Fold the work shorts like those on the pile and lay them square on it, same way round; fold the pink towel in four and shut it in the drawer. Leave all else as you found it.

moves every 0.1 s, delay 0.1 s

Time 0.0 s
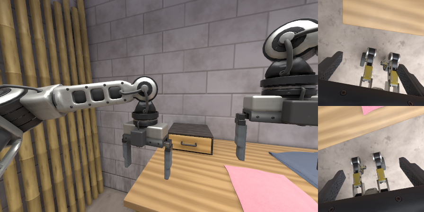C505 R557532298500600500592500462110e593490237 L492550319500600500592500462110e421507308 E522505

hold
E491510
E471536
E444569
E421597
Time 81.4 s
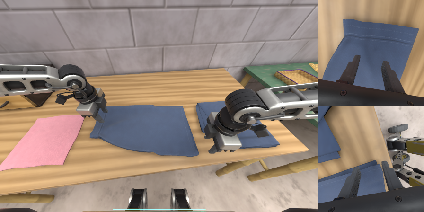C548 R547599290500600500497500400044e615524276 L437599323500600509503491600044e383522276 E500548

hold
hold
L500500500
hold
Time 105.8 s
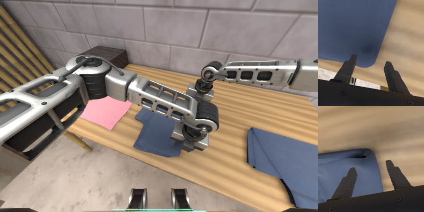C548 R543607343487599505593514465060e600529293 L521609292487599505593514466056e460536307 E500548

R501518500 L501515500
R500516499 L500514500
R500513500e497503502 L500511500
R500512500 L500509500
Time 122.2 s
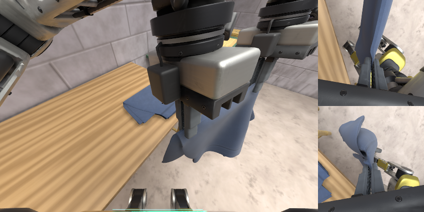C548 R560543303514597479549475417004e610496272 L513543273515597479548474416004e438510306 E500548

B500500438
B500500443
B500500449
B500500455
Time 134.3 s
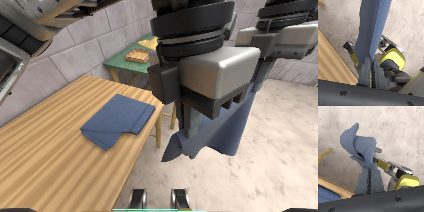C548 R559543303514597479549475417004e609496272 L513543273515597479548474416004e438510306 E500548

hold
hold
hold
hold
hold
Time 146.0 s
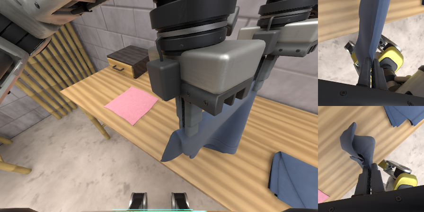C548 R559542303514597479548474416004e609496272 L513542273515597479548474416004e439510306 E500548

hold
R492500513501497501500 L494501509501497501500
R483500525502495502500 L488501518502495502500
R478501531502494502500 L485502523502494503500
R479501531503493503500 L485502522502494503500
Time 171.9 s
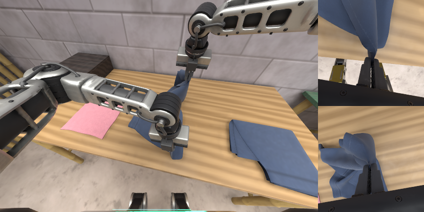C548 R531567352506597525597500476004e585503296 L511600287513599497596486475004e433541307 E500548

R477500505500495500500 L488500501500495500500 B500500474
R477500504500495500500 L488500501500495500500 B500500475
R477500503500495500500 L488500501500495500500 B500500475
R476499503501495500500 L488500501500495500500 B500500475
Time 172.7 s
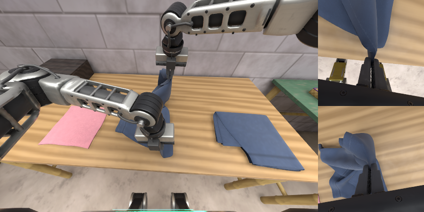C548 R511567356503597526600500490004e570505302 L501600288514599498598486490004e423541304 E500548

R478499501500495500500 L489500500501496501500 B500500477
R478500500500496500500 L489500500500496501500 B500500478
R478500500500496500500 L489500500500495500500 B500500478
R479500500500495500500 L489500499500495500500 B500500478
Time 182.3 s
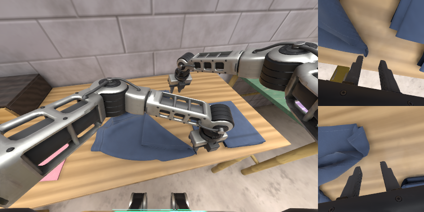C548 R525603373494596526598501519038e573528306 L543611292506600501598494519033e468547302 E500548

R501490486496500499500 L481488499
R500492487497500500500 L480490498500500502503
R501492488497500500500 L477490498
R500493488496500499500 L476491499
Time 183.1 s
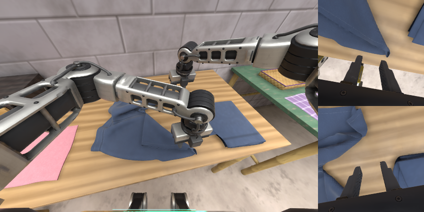C548 R526594361497599516598500519038e577521304 L524600291503600501598496519036e452540308 E500548

R499495490496500500500 L466494499
R498495491497500500500 L464495498500500501503
R498496492497500499500 L462495498
R497497492497500499500 L460496499499500501500
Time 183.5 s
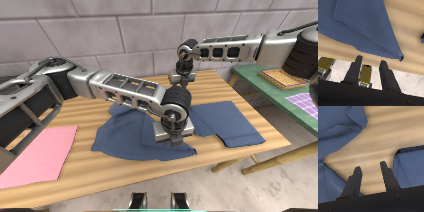C548 R525591357498599511598500519038e578520303 L509597291503600501598497520038e437538308 E500548

R497497493496500499500 L458497499
R497498493496500499500 L456497499500500502500
R496498494497500500500 L453497499
R495499494497500500500 L452498499
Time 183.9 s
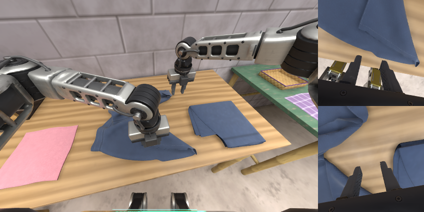C548 R524590354499600506598500519038e577519304 L491595290502600501598498519039e420536304 E500548

R495499496497500499500 L450499498499500501500
R495499497497500499500 L448500498
R497500498497500500500 L460500498
R498500499 L482500499500500501500
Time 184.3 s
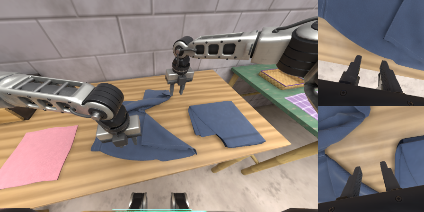C548 R522590352500600501598500519038e575519304 L470595290501600500598499520039e397534292 E500548

hold
L501500501
hold
R492502491500499499500 L491498501500498500500
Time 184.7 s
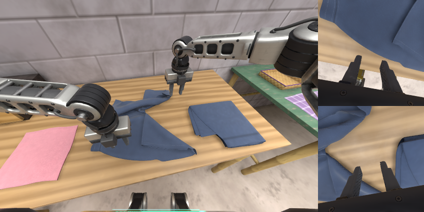C548 R522590352500600500598501519038e574520305 L465595290500600500598500519039e393534288 E500548

R480507476500498499500 L478497503500495500500
R471510465500497500500 L468496505500493500500
R470511464500497500500e491495501 L467497506500492500500
R473511466500497500500e488496502 L469497508500492500500
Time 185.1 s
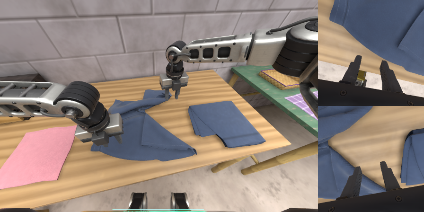C548 R514592343500600500598500522038e573519305 L457594291500600500597500525039e386533281 E500548

R474511468500496500500 L470498509500492501500
R475511470 L472498510500492501500
R476512471500497500500 L474498511500492500500
R478513473500497501500 L476499513500492500500
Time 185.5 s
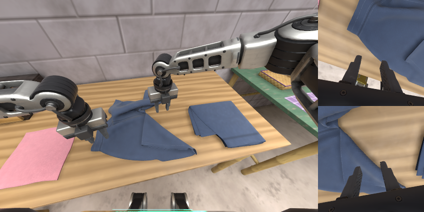C548 R503597330500600500597499526038e567519306 L445593295500600500593500537039e378531268 E500548

R480513475499497501500 L478499514500492500500
R482512478499497500500 L480500515500492500500
R482512479500496500500 L482500515500493500500
R484513480 L484500517501491501500
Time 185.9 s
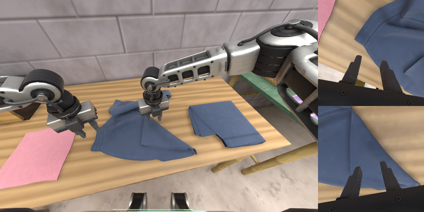C548 R494602319500600500595500530038e560521307 L435592301501600500588500548039e374531261 E500548

R485514482500499500500 L486500519502488501500
R486514483 L487502523503486500500
R486515484 L486503526503485500500
R487515485 L487503527503485500500
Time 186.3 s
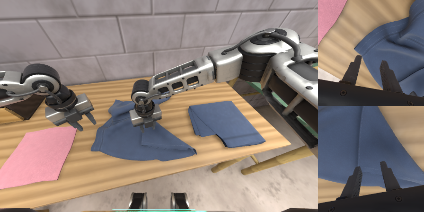C548 R487608311500600500594500533038e553525308 L429593309500600502579499561039e374531261 E500548

R489515487 L489503528503485500500e503498509
R491515489 L491503526504485500500e504496510
R494514493 L492503523504486500500e504499508
R497513496 L494504520502488500500
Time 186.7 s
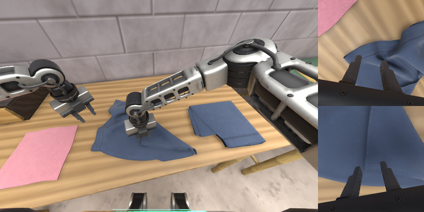C548 R482615305500600500594500533038e547529307 L424594321499600506563496577039e376531264 E500548

R499513499 L496504517501490500500
R500512500 L497504514501491500500
R500511500 L497504512501492499500
R500511500 L498504511500493499500
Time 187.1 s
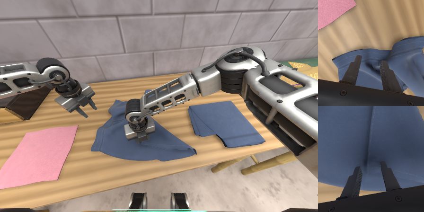C548 R482620304500600500594500533038e546532307 L422596328498600508550494586039e378531268 E500548

R500511500 L498504509500493499500
R500508500 L499502506500494500500
hold
L500500501
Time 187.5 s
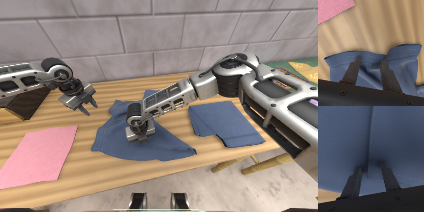C548 R482625304500600500594500533038e545535307 L421597332498600508541493591039e379532270 E500548

hold
R500500500500500500495
R501500500
R502500501500500500494
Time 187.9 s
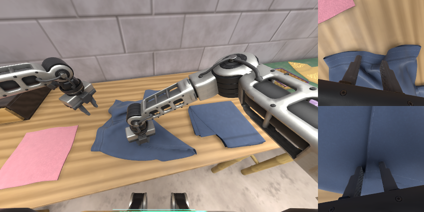C548 R482625304500600500594500533033e545535307 L421598332498600508540493591039e379532271 E500548

R503500501
R503500501500500500495
R503500501
R503500502500500500495
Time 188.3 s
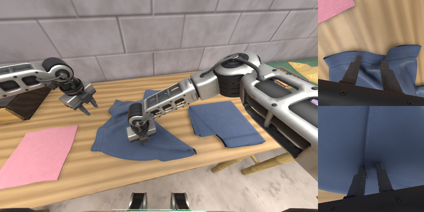C548 R483625305500600500594500533022e546535307 L421598332498600508540493591039e379532271 E500548

R503501502
R502501501500500500494
R502500500
R503500501500500500497
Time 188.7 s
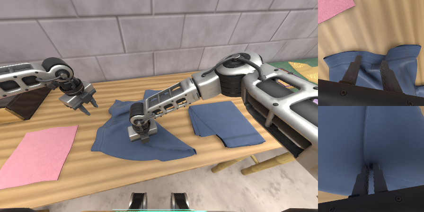C548 R484625305500600500594500533011e547535307 L421598332498600508540493591039e379532271 E500548

R503500501
R503500501500500500495
R503500501
R503501501
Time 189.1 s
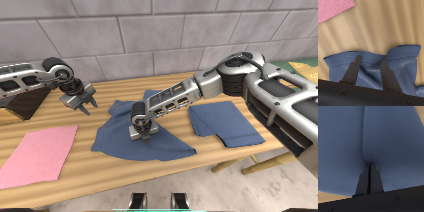C548 R485625306500600500594500533002e548535307 L421598332498600508540493591039e379532271 E500548

hold
hold
R501500500
hold
hold
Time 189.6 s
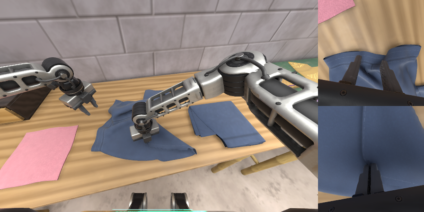C548 R486625306500600500594500533002e549534307 L421598332498600508540493591039e379532271 E500548

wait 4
R506492505
R511484511500499500500
R513480514
R513480513500498500500
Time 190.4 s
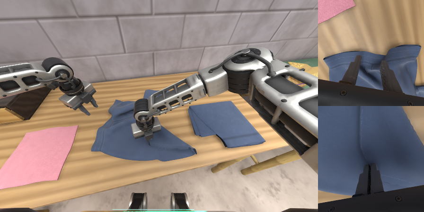C548 R488621308500600500594500533002e552532308 L421598332498600508540493591039e379532271 E500548

R513480514
R514480514
R513479514
R513479514e513483498
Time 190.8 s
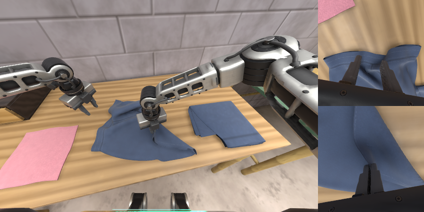C548 R494613314500600500594500535002e559527308 L421598332498600508540493591039e379532271 E500548

R513480514e512486498
R513480515500499500500e515488497
R514482515
R514485515
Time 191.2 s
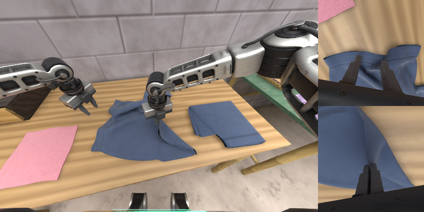C548 R499604320500600500594500535002e565521307 L421597332498600508540493591039e379532271 E500548

R514489516
R514494516
R515500517499499501500
R515506518498499503500
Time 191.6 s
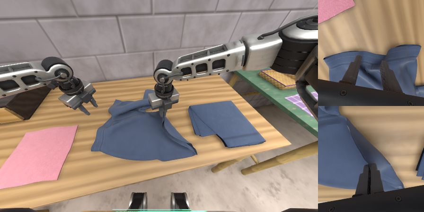C548 R506599326500600500593500536002e570518305 L421597332498600508540493591039e379532271 E500548

R516512518497499504500
R517516519497499504500
R517518519498499504500
R516520519498500505500
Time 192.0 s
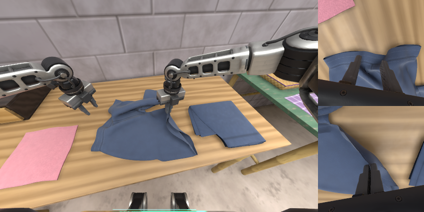C548 R512603334495600496593506537002e575523305 L421597332498600508540493591039e379532271 E500548

R515520518498500505500
R514519517498499504500
R514519517499499503500
R514519516499500502500
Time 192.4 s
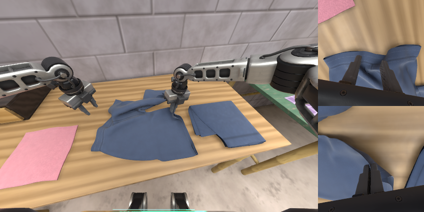C548 R519611342488599493592514538002e578531304 L421597332498600508540493591039e379532271 E500548

R514519516
R512518515500500501500
R510514512500500502500
R508510509500500502510
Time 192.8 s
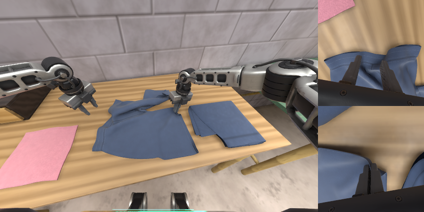C548 R525619348486599491591516537002e578538304 L421597332498600508540493591039e379532271 E500548

R506506506501500500509
R503504503501500499510
R502502502
R503501503500501499512
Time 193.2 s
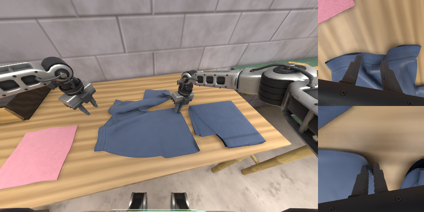C548 R527622351485598492591517538011e577540304 L421597332498600508540493591039e379532271 E500548

R507500509502502497500
R511500514505504496513
R512499517507505495500
R512499517507506495500
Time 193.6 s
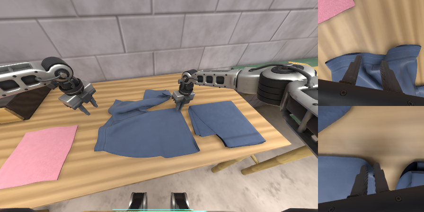C548 R530623355488599495593513535025e576540304 L421597332498600508540493591039e379532271 E500548

R505494513505507496503
R500489507502509497506
R495482503502509498500e498485502
R494477502502509498503e498480502
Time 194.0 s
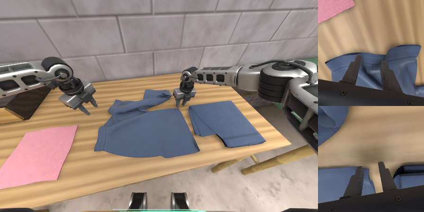C548 R533620360494600503596505526030e575537304 L421597332498600508540493591039e379532271 E500548

R494475503502509498500e496482503
R494478503501510498500
R493482503502513500500
R493485504503516502503
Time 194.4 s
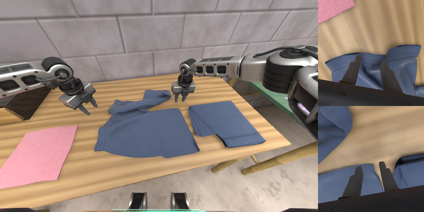C548 R531611361498600507599501512033e574530305 L421597332498600508540493591039e379532271 E500548

R494487506503517503500
R494488507503517504500
R494488508503517504500
R494488508503517503504
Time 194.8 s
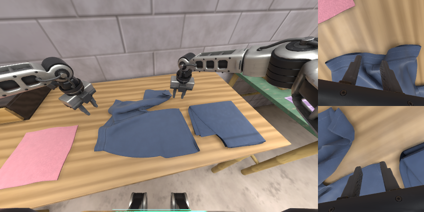C548 R528605363496599512599505488036e574527305 L421597332498600508540493591039e379532271 E500548

R494489509503517503500
R494490510503518504500
R494491510503518504500
R494493510503517503504
